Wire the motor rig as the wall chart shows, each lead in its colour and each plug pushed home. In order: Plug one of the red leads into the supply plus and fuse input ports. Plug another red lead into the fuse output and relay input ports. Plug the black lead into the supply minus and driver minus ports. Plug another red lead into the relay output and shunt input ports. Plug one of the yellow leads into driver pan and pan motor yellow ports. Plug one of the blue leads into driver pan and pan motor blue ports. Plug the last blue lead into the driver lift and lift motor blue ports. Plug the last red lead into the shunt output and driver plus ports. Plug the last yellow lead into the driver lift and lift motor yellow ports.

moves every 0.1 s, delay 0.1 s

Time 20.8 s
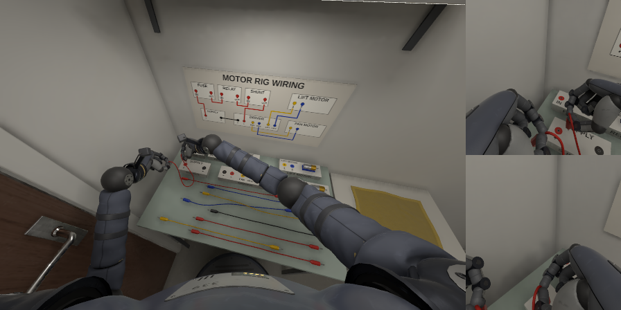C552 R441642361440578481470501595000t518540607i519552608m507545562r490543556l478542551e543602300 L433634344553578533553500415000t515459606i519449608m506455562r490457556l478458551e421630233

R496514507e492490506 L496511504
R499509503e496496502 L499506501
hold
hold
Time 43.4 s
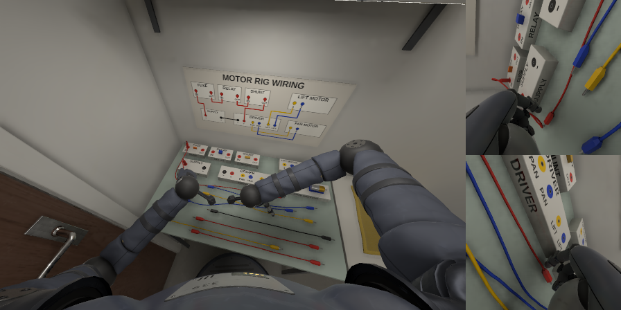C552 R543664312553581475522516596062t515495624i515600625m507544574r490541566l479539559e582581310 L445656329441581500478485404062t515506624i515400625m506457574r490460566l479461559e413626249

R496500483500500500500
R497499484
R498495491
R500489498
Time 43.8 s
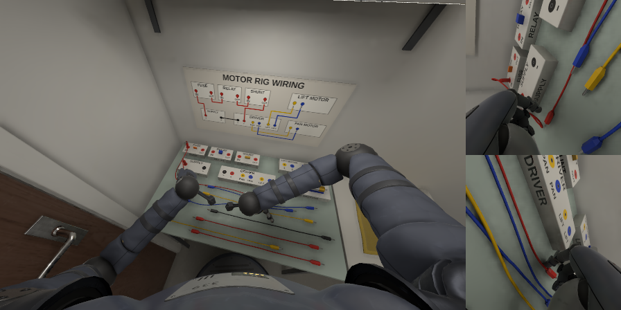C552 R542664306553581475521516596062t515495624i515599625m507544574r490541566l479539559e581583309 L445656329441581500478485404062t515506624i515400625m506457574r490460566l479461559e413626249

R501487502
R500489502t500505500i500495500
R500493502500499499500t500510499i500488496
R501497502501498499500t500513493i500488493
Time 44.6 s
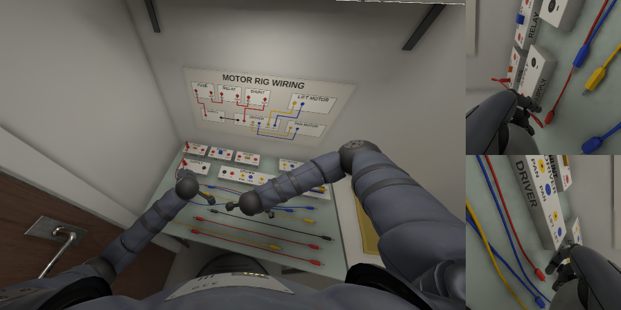C552 R543659308555580479518514597031t516514610i516577610m507544574r490541566l479539559e582580310 L445656329441581500478485404062t515506624i515400625m506457574r490460566l479461559e413626249

R502501504502494498500t500510498i501490499
R503501504502493498500t501510500i501495500
R503501505502493497500t501507500i501495500
R503501505503493497500i501496500
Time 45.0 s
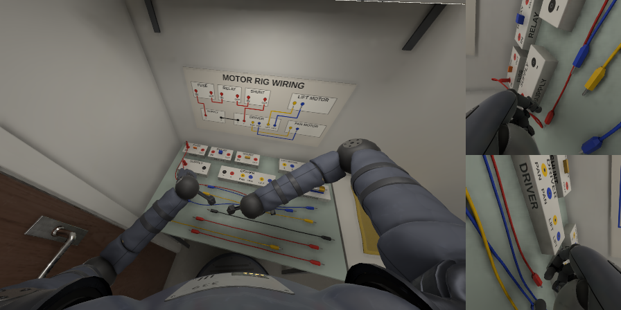C552 R544659311561579487507510599012t517528607i517567608m507544574r490541566l479539559e581579311 L445656329441581500478485404062t515506624i515400625m506457574r490460566l479461559e413626249

R503500506503493497500t499496499i500495499m500500499r500500499
R504500505502492498500t500497499i500498500m499500500r500499500e498493503
R504501505502492498500t500500499
R503502505503493497500t501505498i501495498m500500499r500500499l500500499
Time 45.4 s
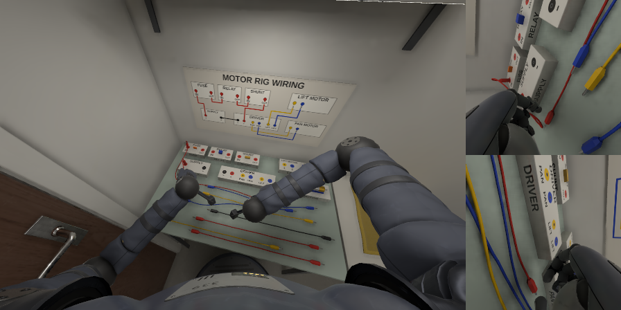C552 R546659313564577496498507600012t517527606i518563607m506544574r490540566l479539559e580577312 L445656329441581500478485404062t515506624i515400625m506457574r490460566l479461559e413626249

R503501506503493497500t500502500i500500501m501500500r500501500l500500501
R504501505503493497500t500502500i500498499l501500500
R504501505502493498500t500500501i499503501m500500501r500500501
R503501504502493498500t500500501
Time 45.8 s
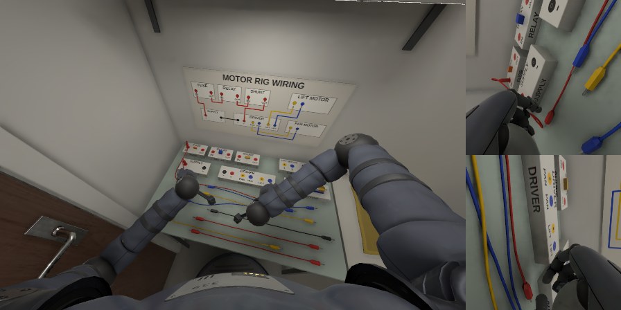C552 R547660316567574506488503599007t518530606i518562607m507544574r490541566l479539559e579576312 L445656329441581500478485404062t515506624i515400625m506457574r490460566l479461559e413626249

R503501504502494498500
R502501503502495498500
R502501503501496499500
R501500502501497499500
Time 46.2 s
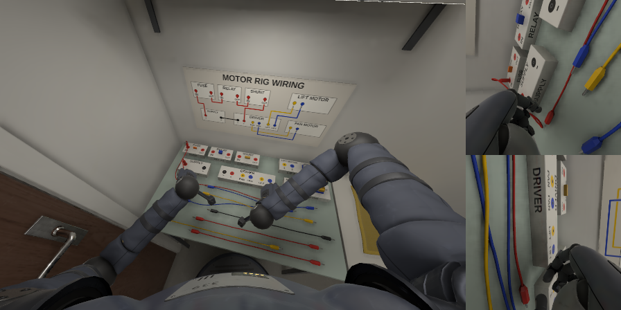C552 R548660318568572514479501598008t518530606i518564608m506544574r490540566l479539559e579575313 L445656329441581500478485404062t515506624i515400625m506457574r490460566l479461559e413626249

R501500502501498499500
R501500501501498499500
R501500501
hold
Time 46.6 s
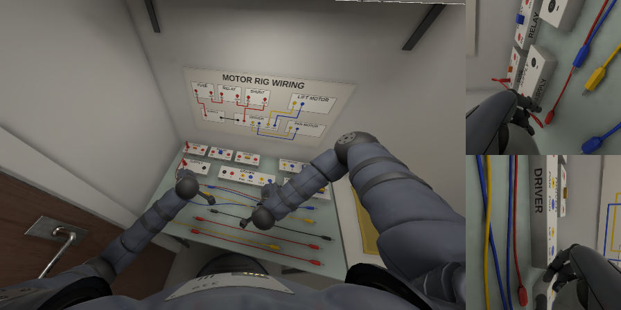C552 R549660318569571517476500597008t518530606i518564608m506544574r490540566l479539559e579575313 L445656329441581500478485404062t515506624i515400625m506457574r490460566l479461559e413626249

hold
hold
Le504502498
Le515508490
Le525512483
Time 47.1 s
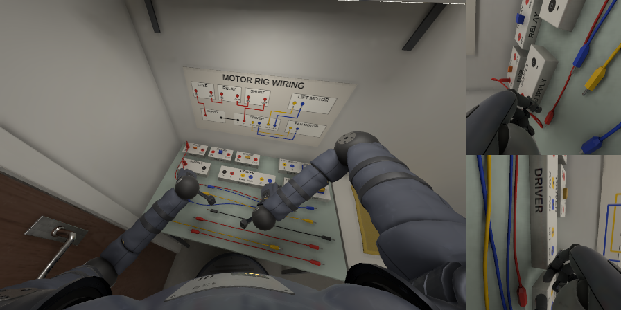C552 R549660319569571517476500597008t518530606i518564608m506544574r490540566l479539559e579575313 L445656329442581500478484404062t515506624i515400625m506457574r490460566l479461559e416627247

Le530513481
Le531511482
Le522507487
hold
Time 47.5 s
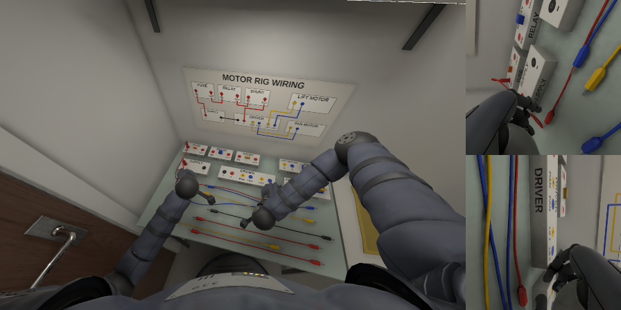C552 R549660319569571517476500597008t518530606i518564608m506544574r490540566l479539559e579575313 L445656329442581500478484404062t515506624i515400625m506457574r490460566l479461559e427632240

hold
L500501503501503501500t500497500i501502500
L501502505503505502500t500491500i500510499
L501503508505507503500t500488495i500511495
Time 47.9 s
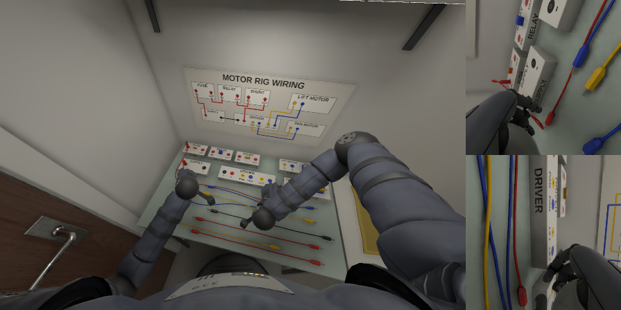C552 R549660319569571517476500597008t518530606i518564608m506544574r490540566l479539559e579575313 L446657330440580505474487404052t515500625i515408625m506457574r490460566l479461559e426632240

L501505511507510503500t500489491i500511491
L500506512508511503500t500488483i501512483
L500506512508512504500t501490486i501511487
L501505512507511504500t501488491i501510492
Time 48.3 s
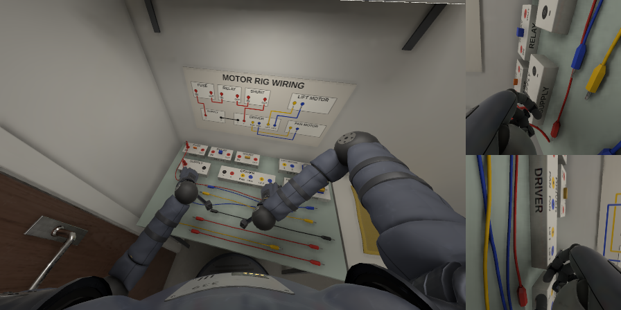C552 R549660319569571517476500597008t518530606i518564608m506544574r490540566l479539559e579575313 L446659337438575524459495409029t516484608i516424608m506457574r490460566l479461559e421630238

L501504512506510503500t501489497i501510498
L500503509505508502500t501488499i502512500
L500503506504506501500i501507500
Li501505500
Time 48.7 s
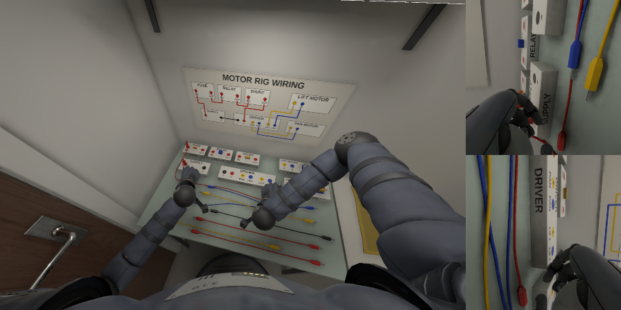C552 R549660319569571517476500597008t518530606i518564608m506544574r490540566l479539559e579575313 L446660340439571535449500414010t517471606i518435608m506457574r490460566l479461559e417629238

L500500501501501500500t500497500i500503500
Lt499505500i500503499
Lt500499498i501508497m500500498r500500498l500500499
Lt500498500i500501500m499500500r500501500l500500501
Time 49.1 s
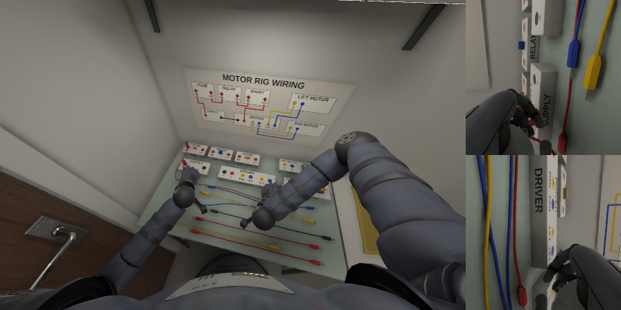C552 R549660319569571517476500597008t518530606i518564608m506544574r490540566l479539559e579575313 L446660341439571536449500414007t517471606i518441606m506457573r490460565l479461559e416629238

Lt501495498i501504498m500500499r500500499l500500499
Lt500499501i499496502m500500501r500500501l500500501
Lt500499501
Lt500500501
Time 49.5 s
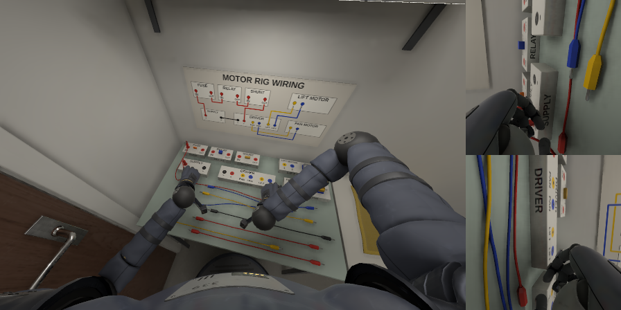C552 R549660319569571517476500597008t518530606i518564608m506544574r490540566l479539559e579575313 L446660341439571536449500414005t517469606i518439608m506457574r490460566l478461560e416629238

Li500499500
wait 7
R499502499500503500500t500501500i500499500 L500502500
R499503499500506500500t500504499i500496499m500500498r500500498l500500499 L500505500
R499504499500507500500t500501500i500499500m499500500r499500500l500500501 L500508499
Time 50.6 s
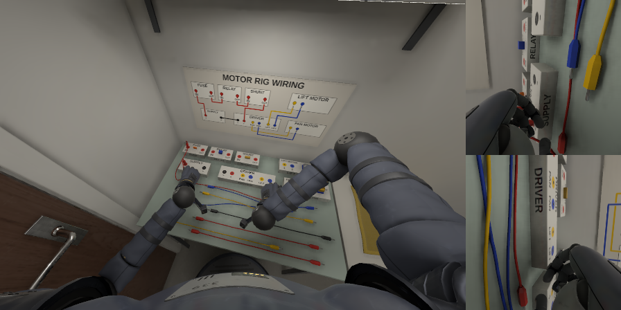C552 R549661318569571515479500598008t518531606i518563608m506544574r490540566l479539559e579577313 L446661341439571536449500414006t517468606i518438608m506457574r490460566l478461560e416629238

R499505499500508500500t500503499i500497499m500500499r500500499l500500499e494507499 L500509499
R499505499500508500500t500499500i500499500m500500501r500500501l500500501e494507499 L500509499
R498505499500508500500t500502499i500497499m500500499r500500499l500500499e495507499 L500509500
R499506498500509500500t500499501i500501501m500500501r500500501l500500501 L500508500
